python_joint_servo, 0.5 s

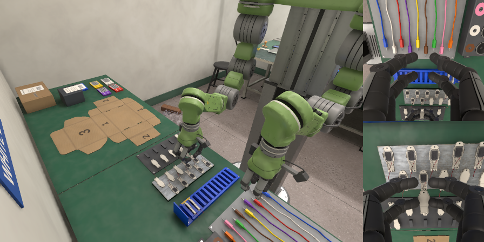R joints -13 1 42 74 108 162 120, 504 -102 67, 0 0 -100, 100 1 0, 13, tips 19 -14 131, 18 15 130, -18 15 131, -18 -15 131. L joints -3 -12 86 44 105 165 -72, 505 172 163, 0 0 -100, 100 0 0, 18, tips 18 17 147, 18 -17 146, -18 -17 146, -18 17 146. Torso joints 669. Base. Camera 897 277 636, -55 -60 -59, -75 66 2
right.servo_j([-0.224, 0.025, 0.735, 1.292, 1.878, 2.824, 2.097])
right.gripper.move(0.013)
right.move_thumb(0.019, -0.014, 0.131)
right.move_index(0.018, 0.015, 0.130)
right.move_middle(-0.018, 0.015, 0.131)
right.move_ring(-0.018, -0.015, 0.131)
left.servo_j([-0.058, -0.203, 1.508, 0.763, 1.831, 2.881, -1.258])
left.gripper.move(0.018)
left.move_thumb(0.018, 0.017, 0.147)
left.move_index(0.018, -0.017, 0.146)
left.move_middle(-0.018, -0.017, 0.146)
left.move_ring(-0.018, 0.017, 0.146)
torso.move(0.669)
base.move(0.000, 0.000, 0.000)

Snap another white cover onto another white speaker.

right.servo_j([-0.256, 0.057, 0.594, 1.308, 2.119, 2.553, 2.343])
right.move_index(0.018, 0.014, 0.131)
right.move_middle(-0.018, 0.013, 0.130)
right.move_ring(-0.018, -0.012, 0.130)
left.servo_j([-0.058, -0.205, 1.520, 0.752, 1.831, 2.881, -1.258])
left.move_index(0.018, -0.017, 0.147)
left.move_middle(-0.018, -0.017, 0.147)
left.move_ring(-0.018, 0.017, 0.147)
torso.move(0.667)
